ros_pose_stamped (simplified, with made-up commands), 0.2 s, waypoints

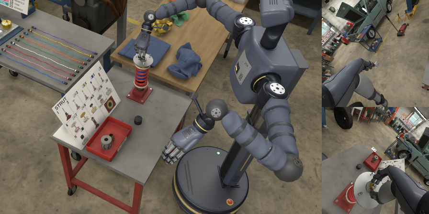R 538 -356 315, 0 0 -100, 40 92 0, 22, tips 13 29 124, 25 65 125, 7 67 125, -10 43 56, -22 42 51. L 469 430 552, 0 0 -100, -91 -42 0, 96, tips 15 12 123, 21 -106 124, 4 -106 125, -13 -107 122, -28 -104 102. Base. Camera 694 1038 1512, -14 -64 -76, -99 8 11
right_pose: {position: {x: 0.5375, y: -0.3563, z: 0.3151}, orientation: {x: 0.203, y: 0.979, z: -0.002, w: 0.000}}
right_gripper: {position: 0.0218}
right_thumb: {thumb_x: 0.0131, thumb_y: 0.0290, thumb_z: 0.1239}
right_index: {index_x: 0.0246, index_y: 0.0648, index_z: 0.1247}
right_middle: {middle_x: 0.0066, middle_y: 0.0668, middle_z: 0.1248}
right_ring: {ring_x: -0.0102, ring_y: 0.0428, ring_z: 0.0559}
right_little: {little_x: -0.0219, little_y: 0.0418, little_z: 0.0508}
left_pose: {position: {x: 0.4686, y: 0.4296, z: 0.5519}, orientation: {x: 0.844, y: -0.537, z: 0.001, w: 0.001}}
left_gripper: {position: 0.0960}
left_thumb: {thumb_x: 0.0151, thumb_y: 0.0120, thumb_z: 0.1231}
left_index: {index_x: 0.0211, index_y: -0.1057, index_z: 0.1242}
left_middle: {middle_x: 0.0040, middle_y: -0.1062, middle_z: 0.1253}
left_ring: {ring_x: -0.0125, ring_y: -0.1069, ring_z: 0.1216}
left_little: {little_x: -0.0281, little_y: -0.1044, little_z: 0.1022}
base: {forward: 0.0000, left: 0.0000, turn_left: 0.000}

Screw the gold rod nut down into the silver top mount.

right_pose: {position: {x: 0.5380, y: -0.3550, z: 0.3144}, orientation: {x: -0.003, y: 1.000, z: -0.003, w: -0.002}}
right_gripper: {position: 0.0266}
right_thumb: {thumb_x: 0.0137, thumb_y: 0.0268, thumb_z: 0.1239}
right_index: {index_x: 0.0236, index_y: 0.0680, index_z: 0.1248}
right_middle: {middle_x: 0.0065, middle_y: 0.0672, middle_z: 0.1248}
right_ring: {ring_x: -0.0102, ring_y: 0.0411, ring_z: 0.0617}
right_little: {little_x: -0.0214, little_y: 0.0401, little_z: 0.0556}
left_pose: {position: {x: 0.4697, y: 0.4296, z: 0.5515}, orientation: {x: 0.844, y: -0.537, z: 0.001, w: 0.001}}
